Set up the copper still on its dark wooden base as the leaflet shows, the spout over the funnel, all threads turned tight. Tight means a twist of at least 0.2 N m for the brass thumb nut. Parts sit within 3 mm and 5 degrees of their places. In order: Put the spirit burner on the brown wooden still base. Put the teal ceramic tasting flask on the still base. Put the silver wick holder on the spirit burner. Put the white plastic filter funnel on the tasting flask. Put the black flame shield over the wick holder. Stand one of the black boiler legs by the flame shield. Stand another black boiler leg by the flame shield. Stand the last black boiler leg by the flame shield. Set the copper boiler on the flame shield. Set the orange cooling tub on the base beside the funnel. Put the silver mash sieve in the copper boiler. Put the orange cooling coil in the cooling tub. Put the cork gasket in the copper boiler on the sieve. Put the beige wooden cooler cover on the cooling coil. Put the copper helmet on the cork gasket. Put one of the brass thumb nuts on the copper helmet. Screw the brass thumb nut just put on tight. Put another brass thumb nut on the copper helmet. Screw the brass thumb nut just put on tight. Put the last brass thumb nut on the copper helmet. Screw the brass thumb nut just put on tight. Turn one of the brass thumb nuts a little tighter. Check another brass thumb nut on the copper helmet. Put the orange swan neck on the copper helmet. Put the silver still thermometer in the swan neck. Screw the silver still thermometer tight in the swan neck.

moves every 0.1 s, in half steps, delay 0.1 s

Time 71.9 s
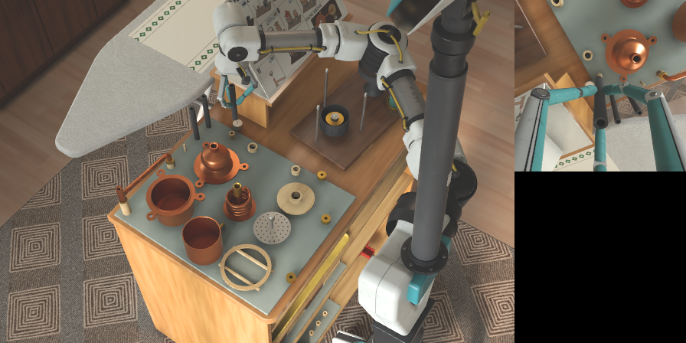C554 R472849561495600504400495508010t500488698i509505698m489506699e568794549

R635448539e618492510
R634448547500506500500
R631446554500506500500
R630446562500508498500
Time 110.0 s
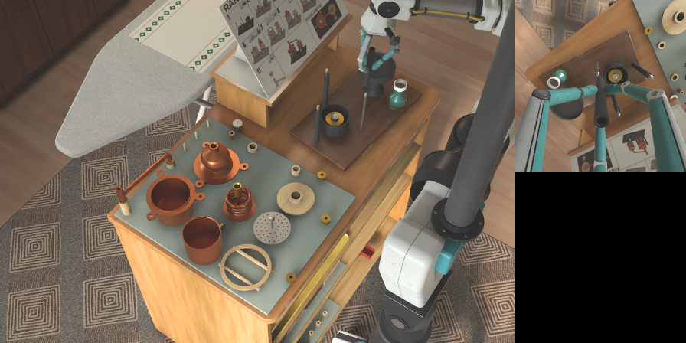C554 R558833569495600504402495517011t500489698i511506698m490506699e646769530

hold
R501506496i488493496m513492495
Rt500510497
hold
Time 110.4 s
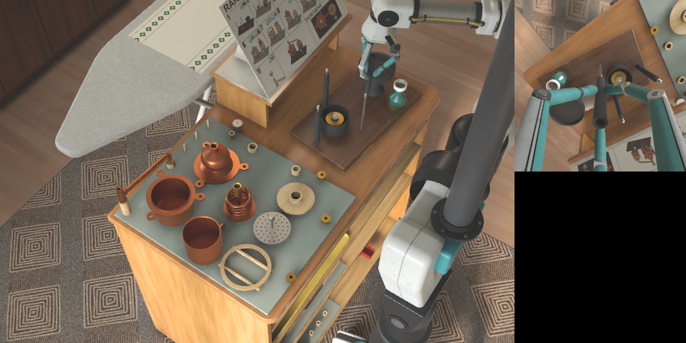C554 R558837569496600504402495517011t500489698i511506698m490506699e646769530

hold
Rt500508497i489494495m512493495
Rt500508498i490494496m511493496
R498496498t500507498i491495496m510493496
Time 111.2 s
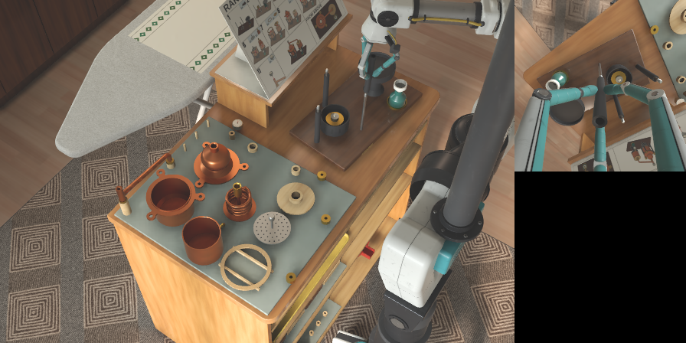C554 R558837569496600504402495517011t500489699i511506698m489506699e646769530

Rm509495497
Rt500507498i492495497
Ri491495497
R498498498498500498500m510494496
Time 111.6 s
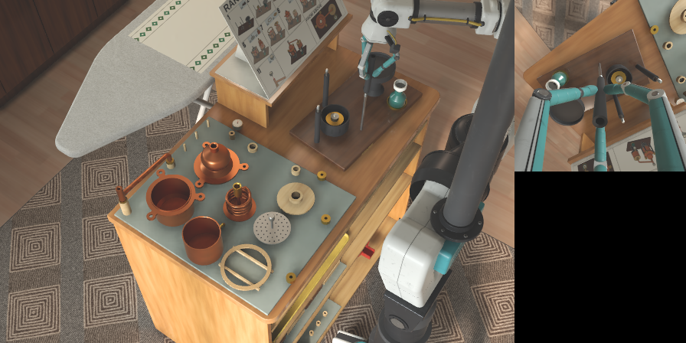C554 R558837569496600504402495517011t500489699i511506698m490506699e646769530

R496500497497500495500
R494502499495500493500t500506498i493496497m509494496
R492502499495500491500i493496498m508495497
R494504497
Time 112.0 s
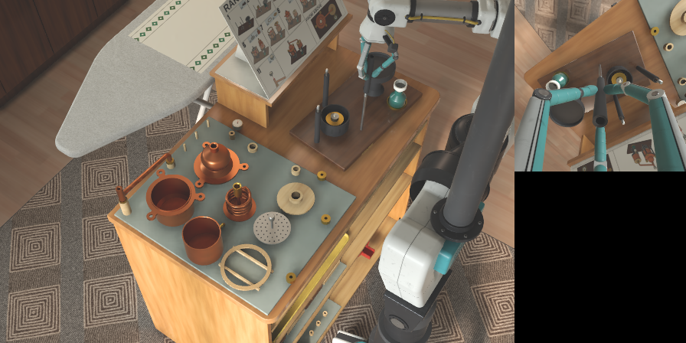C554 R557838569499600501401499517011t500489699i511506698m490506699e643769532

R496508497
R499510496t500505498m507495497
R501512496i493496497
R501512496i494496497
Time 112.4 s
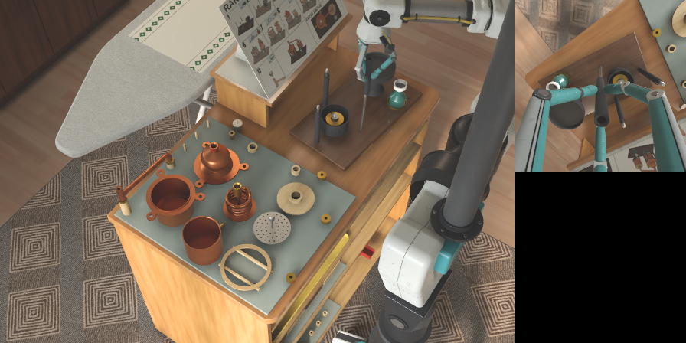C554 R557840569501600501401500517012t500489699i511506699m490506699e642770533

R501512496t500506498i493496497
R500512498t500508498i491495497m510494496
Rt500509497i490494496m511493495
R501504496
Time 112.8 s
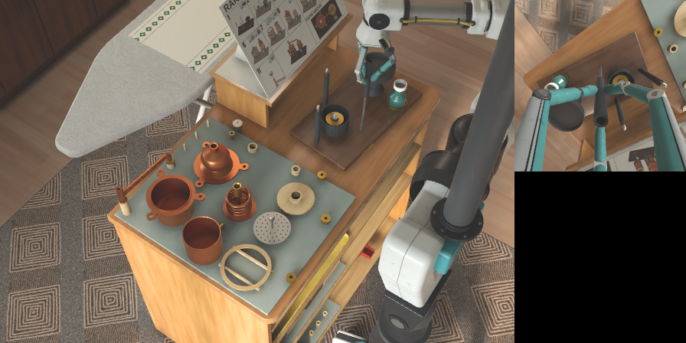C554 R557842569500600501401500517011t500489699i511506698m490506699e642770533

Rt500507498m510494496
Ri491495497
hold
Rm509494497
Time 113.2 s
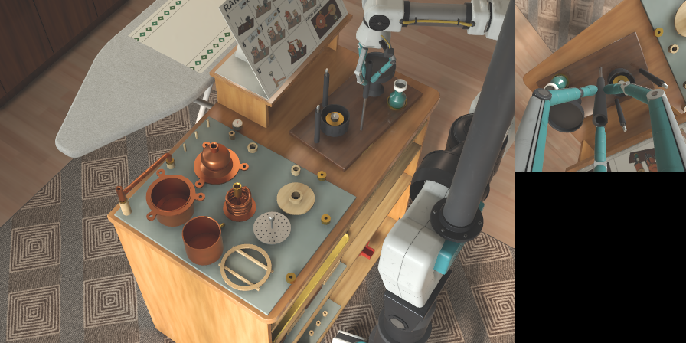C554 R557842569500600501401500517011t500489699i511506699m490506698e642770533

Rt500506498i492496497m508495497
R500504498i493496497
R500516498m508495497
R500534498i494496498
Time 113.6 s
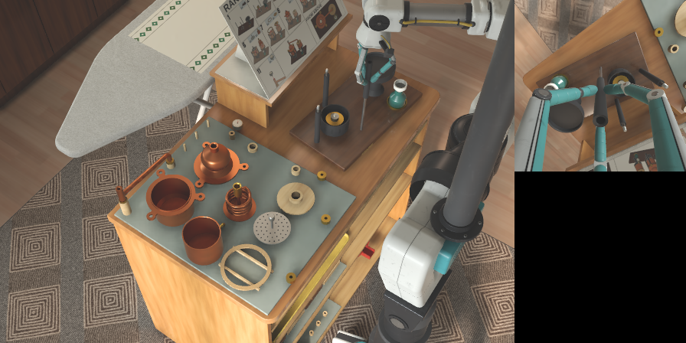C554 R557843569501600501401500517011t500489699i511506698m490506699e642770533

R500550498m507495497
R500566498
R501576496t500505498
R500580498
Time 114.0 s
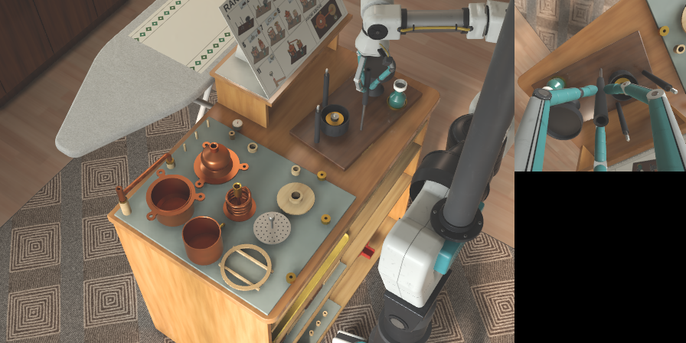C554 R557853569501600501401501517012t500489699i511506699m489506699e641771533

R501582496
R501584496t500507498i492496497m509495497
R501584496i491495496m510494496
R501578496t500508498
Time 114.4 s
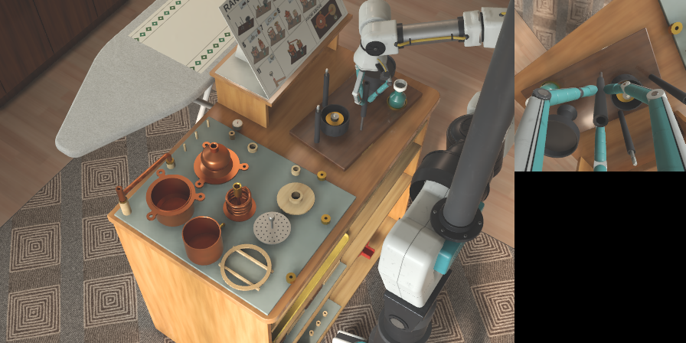C554 R557866569501600500401501517011t500489699i511506699m490506699e639772534

R501570496t500507498
R501554496i491495497
R501538496i492496498m509494497
R501524496t500506498m508495497
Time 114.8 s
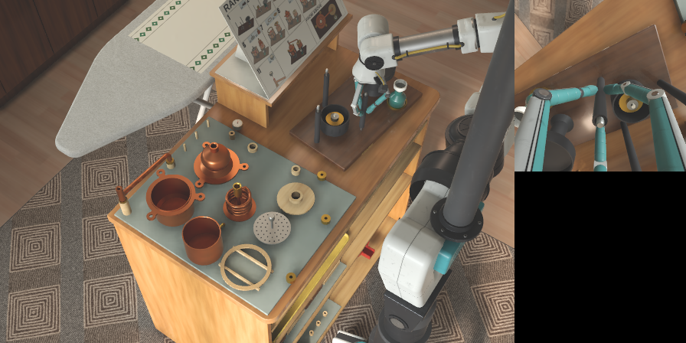C554 R557876569501600501401501517011t500489699i511506699m490506699e638774535

R501516496i493496497
Rt500505498i494496497m507495497
Rt500504499i495497498m506496498
hold
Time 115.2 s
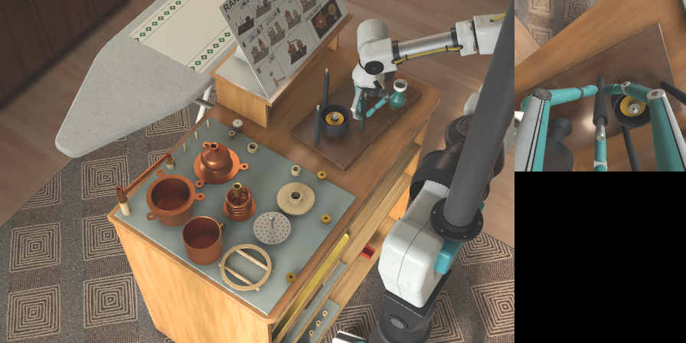C554 R557879569500600501401500517012t500488699i511506699m489506699e637774535

Rt500506498i493496498m508495497
Rt500506498
R500498498t500505498i494497498m507496497
Rt500504499i495497498m506497498
Rt500501499i498499499m502499499
Rt500499500i501500500m499500500
Rt500499500i501501500m499500500
Rt500498500i502501500m498501500
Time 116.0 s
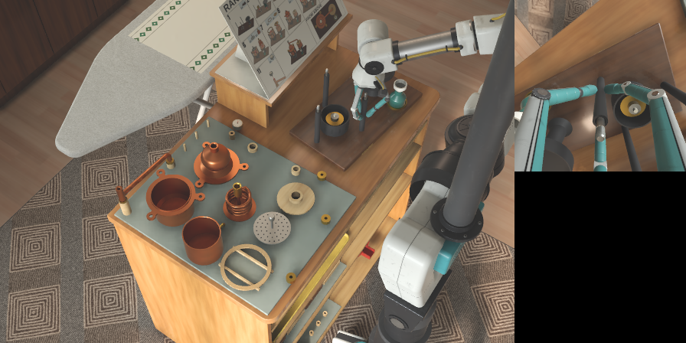C554 R557879569500600501401500517014t500487699i512507699m488507699e637774535

Rt500498500i502501500m498501500
Rt500494500i504502500m496503500
Rt500493500i504503500m495503500
Ri504502500
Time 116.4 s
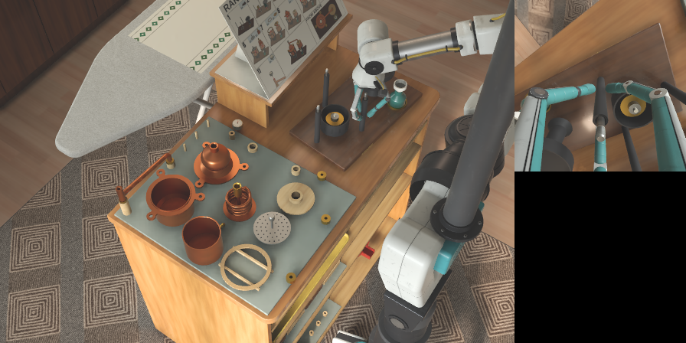C554 R557879569500600501401500517024t500481699i516509699m484509699e637774535

hold
R501494496t500499501i501501501
R501480496
R500460498m499500500
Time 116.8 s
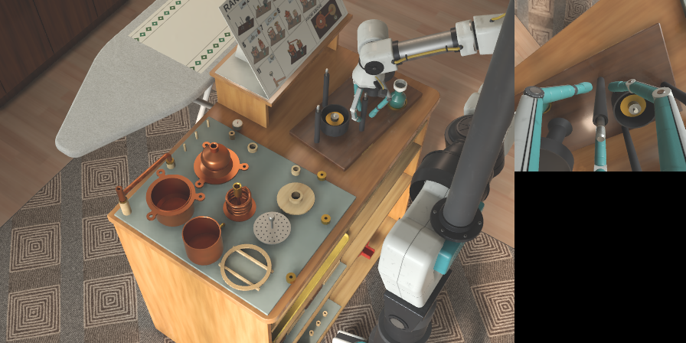C554 R557878569500600501401500517030t500479700i518511700m482510699e637774535

R500442498
R500430498
R499424496
R499422496
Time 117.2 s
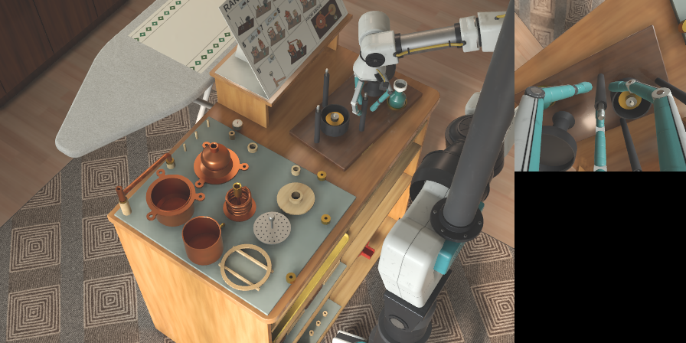C554 R557869569500600501401500517030t500479700i518511700m481510699e639772534

R501422496
R500420498
R500414498
R495408495t500498500i502501500m498501501
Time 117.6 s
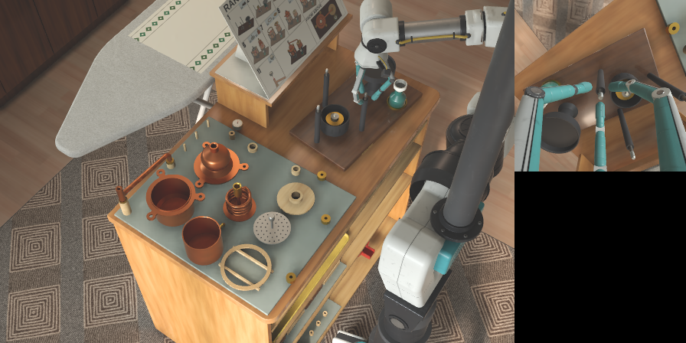C554 R557857569500600501401500517030t500479700i518511700m481510699e641771533

R463422480498494498500t500493500i507503500m494504501
R427446461498488498500t500487500i511506500m489507501
R392474445498484498500t500484500i514508500m486508500
R372494438500482500500t500483500i515509500m485509500
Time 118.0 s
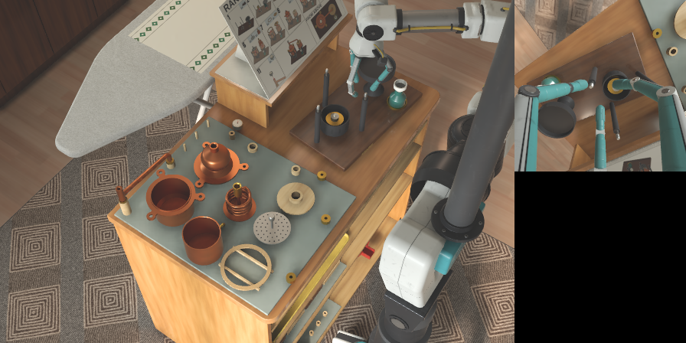C554 R549847565501600500401501512055t500465700i529517700m471517700e635771536

R365506433500482500500t500483500i515509500m485509500
R364512431500480500500t500483500i515509500m485509500e389494546
R362514430500480500500t500484499i515509499m484509499e382488541
R362514430500480500500t500484499i516509499m484509499
